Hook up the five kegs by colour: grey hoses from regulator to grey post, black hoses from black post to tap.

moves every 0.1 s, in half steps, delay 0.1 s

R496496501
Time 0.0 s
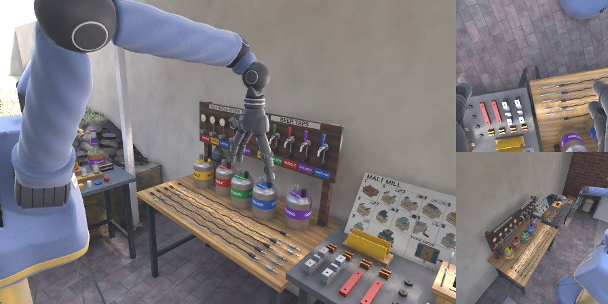C518 R519577452499600500449500586153t500408677i515590678m485590678e436482378

hold
R496490501e506498498
R496482501e506490498
R496476501e506482498
R496470501e506476498
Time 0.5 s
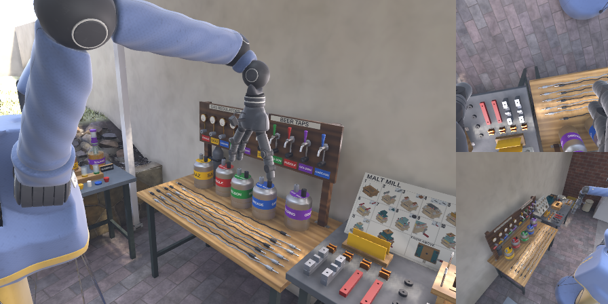C518 R519575452499600500449500586153t500408677i515590678m485590678e436481378

R496464501e506470498
R496458501e504464501
R498452501e502460501
R498446501e501460504
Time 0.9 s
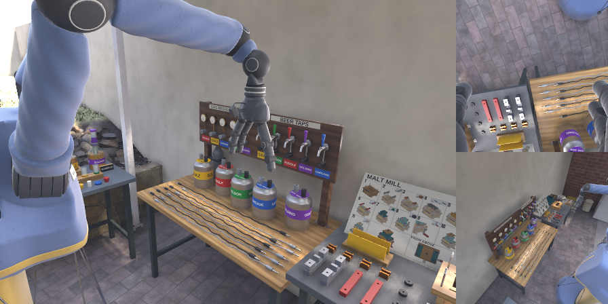C518 R519568452499600500449500586153t500408677i515590678m485590678e436473378

R496448501e502462501
R496458501e506464498
R496458501e506462498
R496456501e506462498
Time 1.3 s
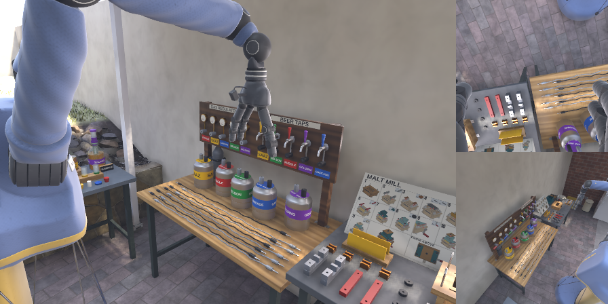C518 R519557452499600500448500586153t500408677i515590678m485590678e436464379

R496454501e504462499
R496456501e504464499
R496460501e506466498
R496458501e506464498
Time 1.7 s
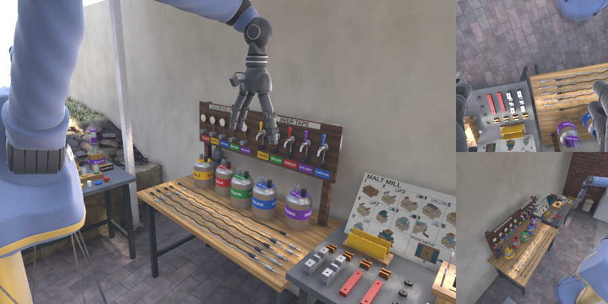C518 R519548452499600500449500586153t500408677i515590678m485590678e435454379

R496454501e504462499
R496456501e504464499
R496458501e506464498
R496456501e506462498
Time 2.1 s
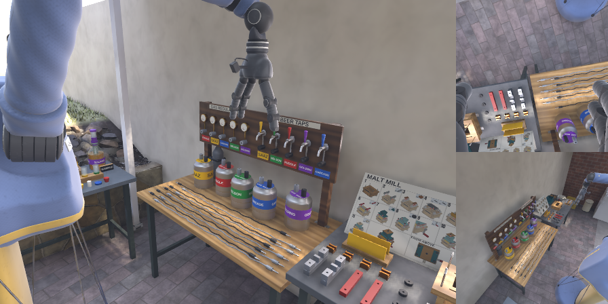C518 R519539452499600500449500586153t500408677i515590678m485590678e435445379

R496456501e506462498
R496456501e504462501
R496456501e504462501
R496458501e506464498
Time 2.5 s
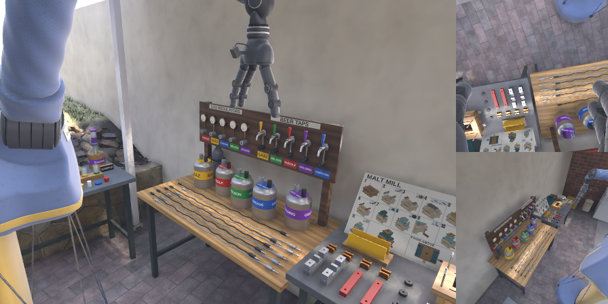C518 R519530452499600500449500586153t500408677i515590678m485590678e435436379

R496454501e506464498
R496456501e506464498
R496458501e506464498
R496456501e506462498
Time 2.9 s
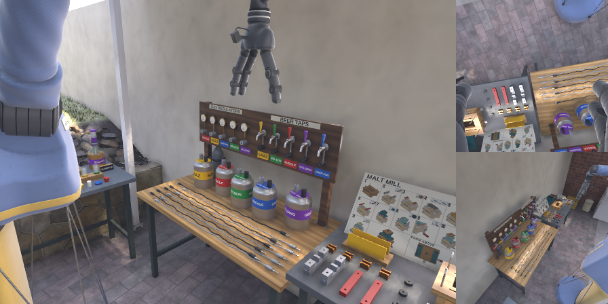C518 R519521452499600500449500586153t500408677i515590678m485590678e435427379

R496454501e504462499
R494458502e506464498
R494454502e504462499
R496454501e504462501
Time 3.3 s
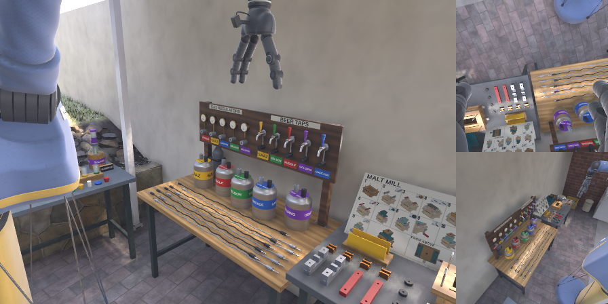C518 R519512452499600500449500586153t500408677i515590678m485590678e436418379

R496456501e506464500
R496460501e506464498
R496458501e506464498
R496458499e506464498
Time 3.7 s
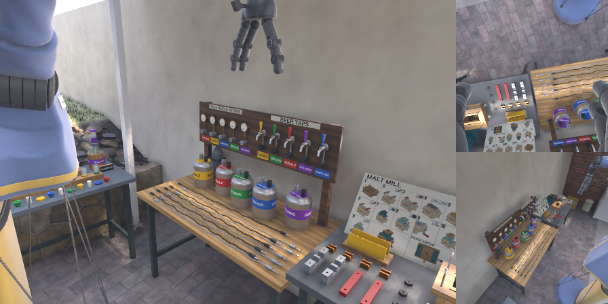C518 R519503452499600500449500586153t500408677i515590678m485590678e435408379

R496454501e504462499
R494456502e506464500
R494458502e506464498
R496460501e508466498
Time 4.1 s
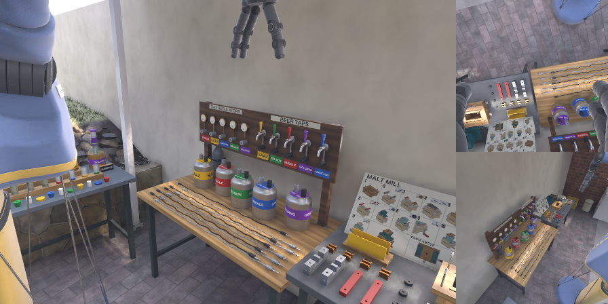C518 R519493452499600500449500586153t500408677i515590678m485590678e435399379

R496462501e510466497
R496470501e509470495
R496476501e508480498
R496484501e506492500
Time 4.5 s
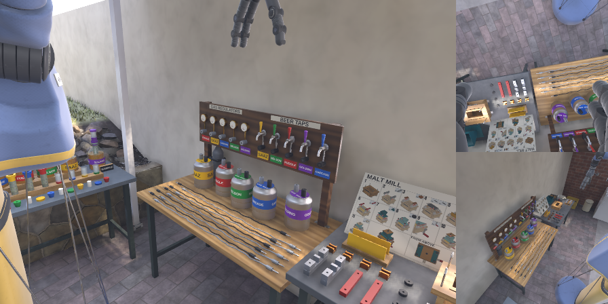C518 R519486452499600500449500586153t500408677i515590678m485590678e436391378

R496488501e504498501
hold
hold
R494496502
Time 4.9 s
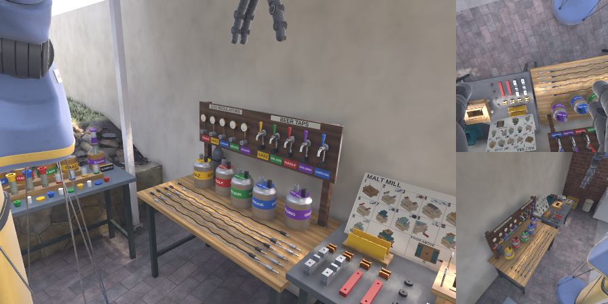C518 R520484452499600500449500586153t500408677i515590678m485590678e436390378

B503503501
B509511505
B517521509
B524530512
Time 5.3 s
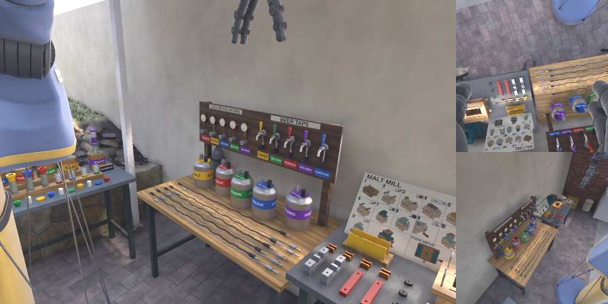C518 R520484457499600501448499585153t500408677i515590678m485590678e437390382

B530537515
B534543518
B538547520
B539548520
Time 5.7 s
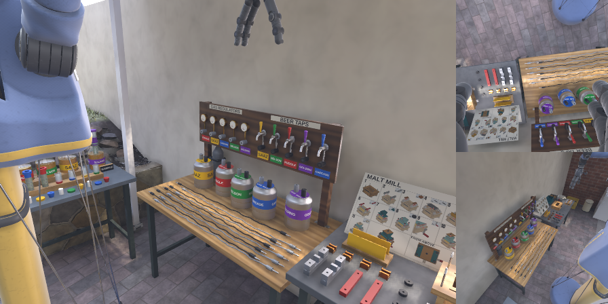C518 R524484492499600500443500582153t500408677i515590678m485590678e444389408

B537547519
B535544518
B531539517
B526533514
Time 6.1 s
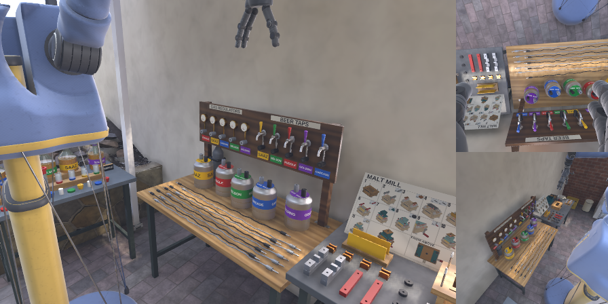C518 R526484528499600500439500579153t500408677i515590678m485590678e451390440

B520524510
B512514506
hold
hold
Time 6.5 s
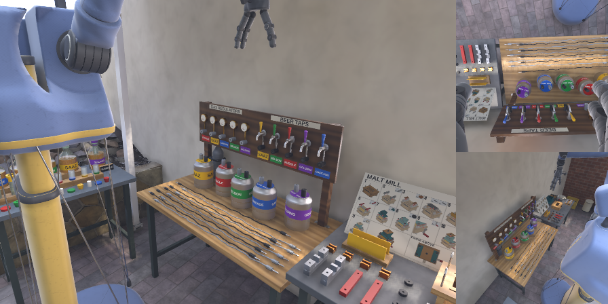C518 R526484546499600499437500577153t500408677i515590678m485590678e454390458

hold
hold
hold
hold
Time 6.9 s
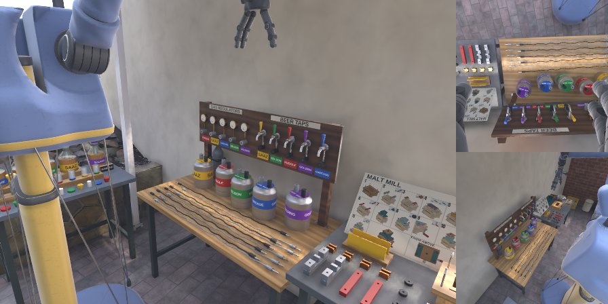C518 R526484543499600500437499578153t500408677i515590678m485590678e454390459

hold
hold
hold
hold
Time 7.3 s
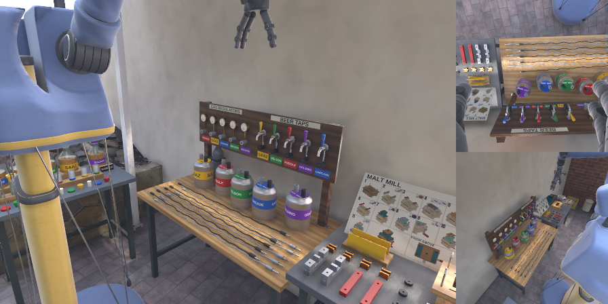C518 R526484545499600500437500577153t500408677i515590678m485590678e454389459

hold
R495496506
hold
hold
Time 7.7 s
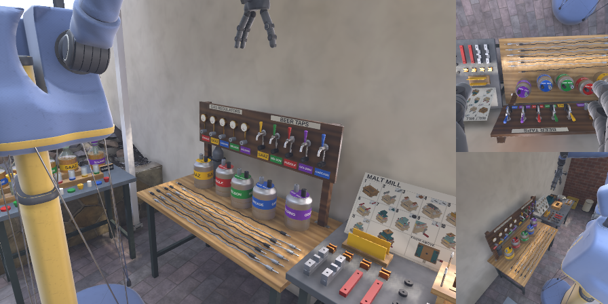C518 R526484544499600500437500577153t500408677i515590678m485590678e454389459

hold
hold
hold
hold
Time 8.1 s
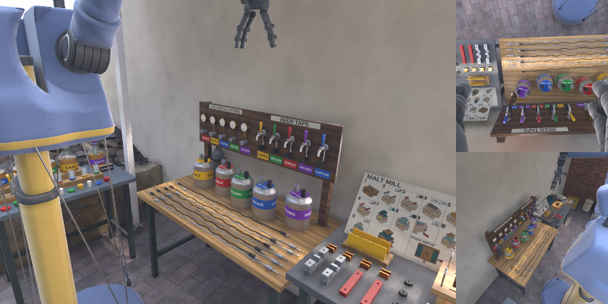C518 R526484545499600500437500577153t500408677i515590678m485590678e454389459

hold
R496498501
R496498499
R497498497
R498498494502500499500
R498498492504500499500
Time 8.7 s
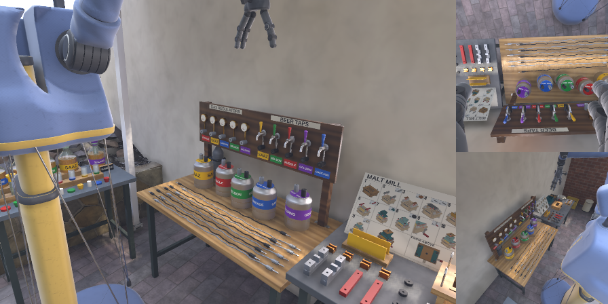C518 R526484544499600500437500577153t500408677i515590678m485590678e454390459

R499498490
R498500488504500499500
R500500487504500499500e501510481
R500502487504500501500e499510482
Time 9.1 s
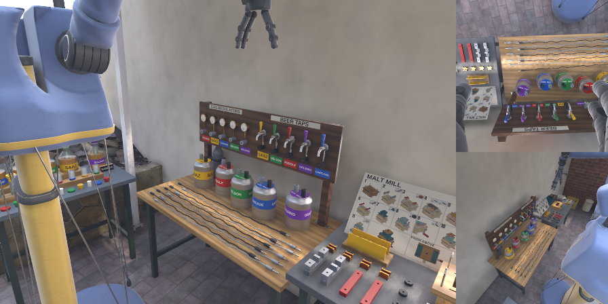C518 R527485542500600503437498577153t500408677i515590678m485590678e454392455

R500502487506498500500e501514477
R501504483506498498500
R502504480506500498500
R502506480508500500500
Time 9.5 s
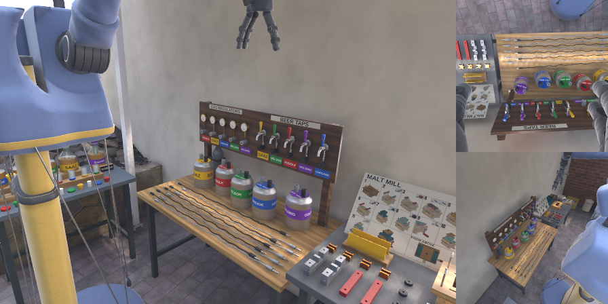C518 R528486539500600507436495577153t500408677i515590678m485590678e453394449

R503506482508498500500e500522465
R502508480508498498500e497520468
R501508483508498498500e499526463
R501510483510498499500e500532458
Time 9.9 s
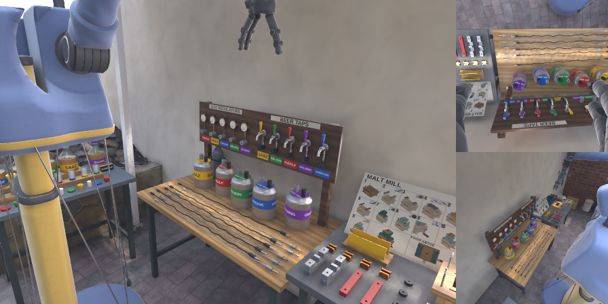C518 R530488535500599513435490576153t500408677i515590678m485590678e453398442

R503512482510498499500e502534458
R503514482510498499500e501536456
R501516483512498498500e501540456
R500516485512498498500e501542454
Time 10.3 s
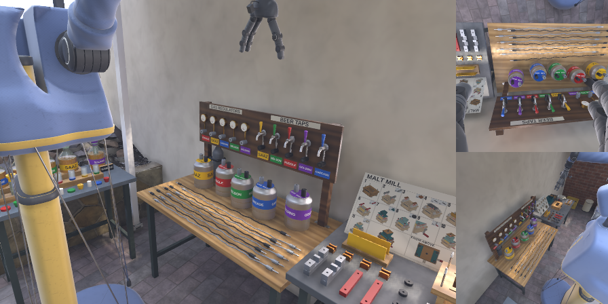C518 R531492531500598520434485574153t500408677i515590678m485590678e452405433

R500518487512498498500e501544456
R502520491514496498500e503548455
R500520494514496498500e503552455
R499522496514496498500e504554457
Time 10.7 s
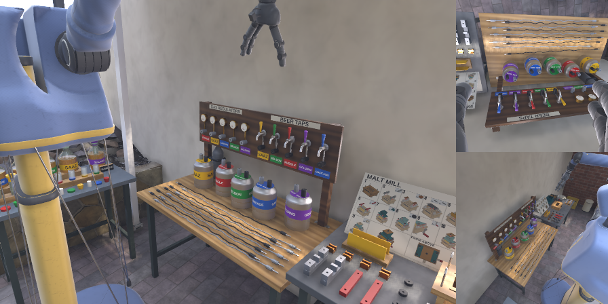C518 R533497528501595530432478570153t500408677i515590678m485590678e451414423

R498524499516494497500e506558457
R499524502516494497500e506560458
R498526507516496497500e507564460
R495526512516494499500e509568462
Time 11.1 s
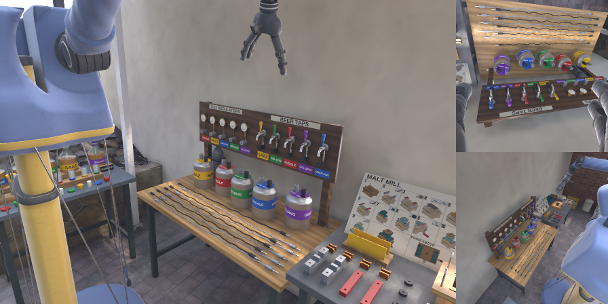C518 R533502528501591541429471564153t500408677i515590678m485590678e452426413

R494526516518492499500e510570464
R494526523518494497500e511572467
R492526528518494497500e514576471
R490526530518492497500e515578473
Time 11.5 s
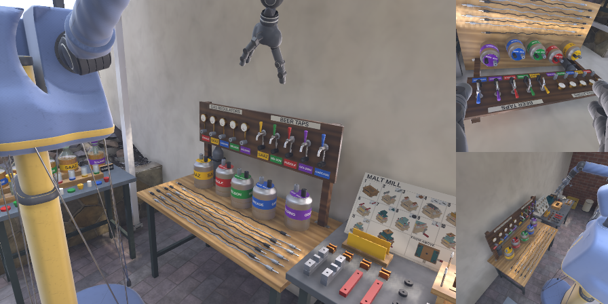C518 R533509532500585553426464557153t500408677i515590678m485590678e454440406

R489526534520492498500e516580478
R489528539520492498500e518580482
R490528543518492499500e521578487
R490530545516494499500e523578493
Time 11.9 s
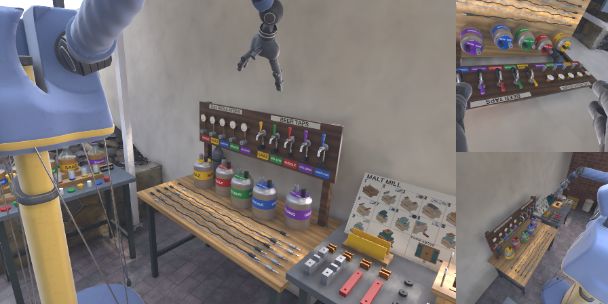C518 R532515540497576565422458546153t500408677i515590678m485590678e458456401

R489534547516494499500e524582497
R488534550515494502500e525576501
R487540554513496502500e528570508
R487546554511496503500e529572514
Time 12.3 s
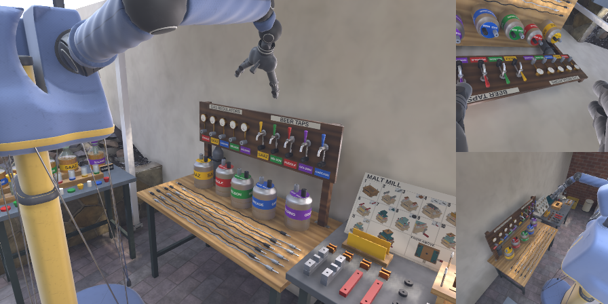C518 R530523550493567574420452536153t500408677i515590678m485590678e464474401

R485550555510496505500e530570516
R485556555508496506500
R484560557506496507500
R479564561504496507500e532564530
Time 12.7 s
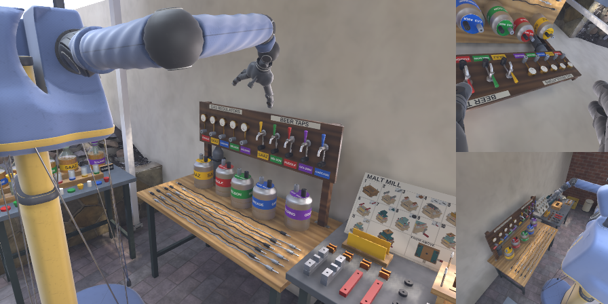C518 R527535562488561578421447530153t500408677i515590678m485590678e471491406

R475564564504496507500e533556534
R469566570502496506500e535562542
R466568573502496506500e534564544
R463560572502494506500e532552545
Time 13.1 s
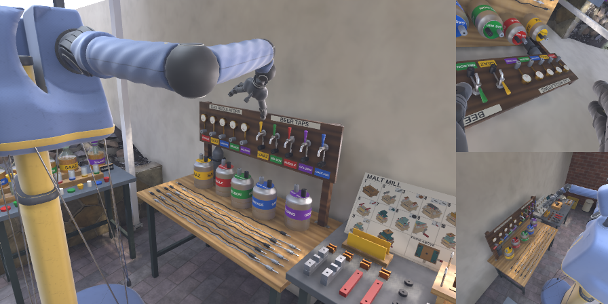C518 R522550577482559579423442526153t500408677i515590678m485590678e480507414

R458558575500492506500e535554552
R455556578499492504500e537554560
R451554580499492504500e532550557
R444550579499492502500e534544563
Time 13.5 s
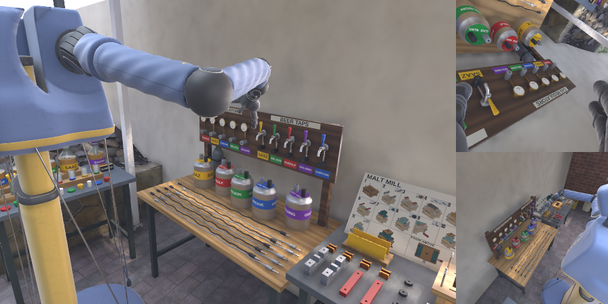C518 R514564593475557578424438521153t500408677i515590678m485590678e488519427

R441548580499490502500e533542567
R438546579498490501500e531540570
R434544580496488501500e530538572
R433540576496488501500e529534575
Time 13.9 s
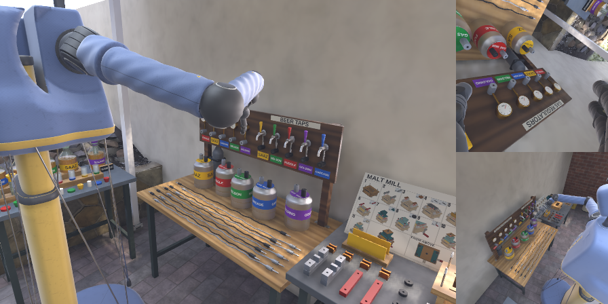C518 R501576611468557575424436516153t500408677i515590678m485590678e495529442

R429538576496488499500e529524577
R428536574495488497500e527520575
R423534571497486497500e524520580
R421534570497486497500e522518581
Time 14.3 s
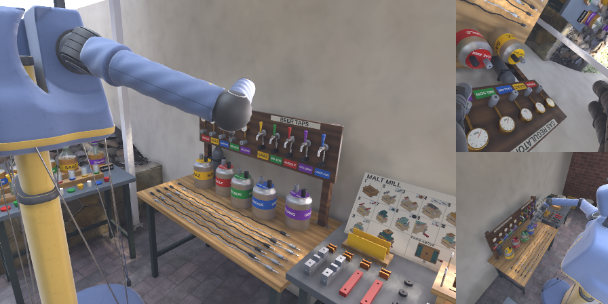C518 R487585628461560570423437511153t500408677i515590678m485590678e502535460

R423532565494486495500e522512581
R422530561494486493500e521506584
R423528557496486493500e516504581
R420528553496486493500e514502581
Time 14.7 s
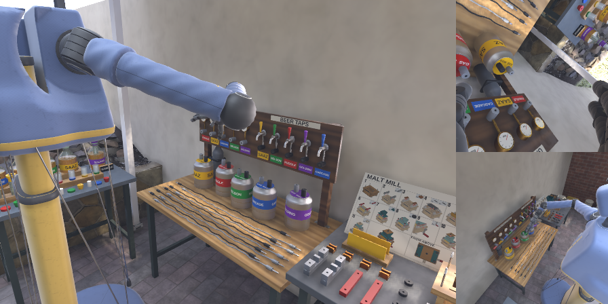C518 R470593643455563563420440504153t500408677i515590678m485590678e507538479

R423528550494486493500e515496583
R424526546493486492500e512496582
R427526541495486489500e508494581
R429524536495486489500e507490577
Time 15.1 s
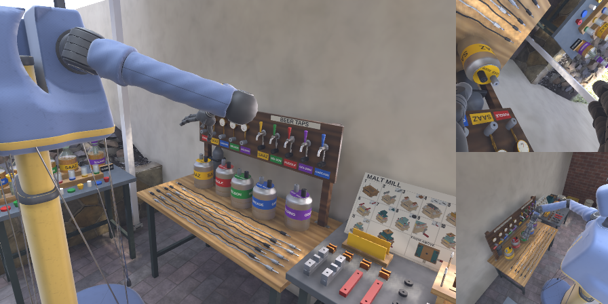C518 R453600654452568555417444497153t500408677i515590678m485590678e510538499

R433524533495486489500e505488578
R433526528495484489500e503484579
R435524526495484489500e502480577
R440524522494486487500e500480575
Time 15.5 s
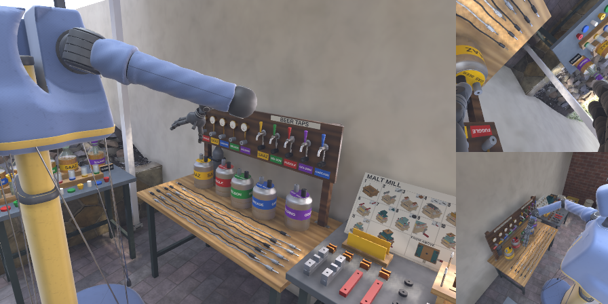C518 R438606661452574547414451489153t500408677i515590678m485590678e511535517

R443524519496488487500e497478574
R446524516496488487500e495476568
R450524513496486487500e494476569
R453522512496486487500e491478567
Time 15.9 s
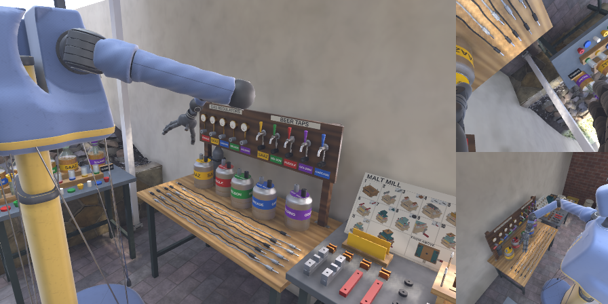C518 R426613665455580540411459482153t500408677i515590678m485590678e511531533

R457524509495488485500e490476566
R462522507495488485500e490470564
R466522506496488487500e488474558
R468520505496488487500e488474556
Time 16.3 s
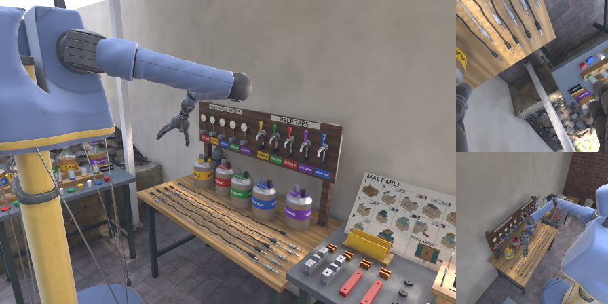C518 R417619667460585533409468474153t500408677i515590678m485590678e508525549

R472520504496490487500e487474554
R478518503496490487500e486476550
R479518500498490486500e483478549
R480516502498490486500e485476546
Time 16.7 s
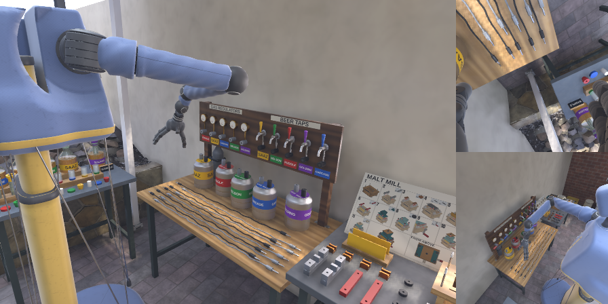C518 R412624668466590527409476467153t500408677i515590678m485590678e505519561

R484516501498490488500e484474544
R487516498497490489500e484474543
R489514499497492489500e484478538
R489512499498494488500e484480536
